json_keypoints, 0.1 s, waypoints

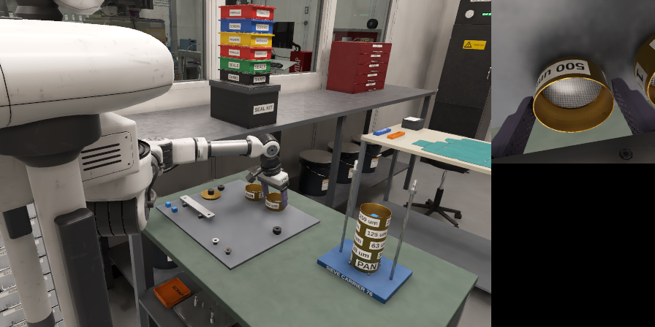R 880 115 883, 26 -2 -97, 8 100 0, 79. Base. Camera 8 -515 1440, 69 62 -37, 68 -73 4
{"arm": {"points": [849.5, 117.2, 998.5, 876.3, 65.2, 882.5, 884.6, 164.2, 882.7]}, "base": [0.0, 0.0, 0.000]}

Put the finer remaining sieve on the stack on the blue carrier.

{"arm": {"points": [848.6, 116.8, 999.3, 876.6, 70.9, 883.4, 883.6, 158.3, 883.7]}, "base": [0.4, 0.3, 0.000]}
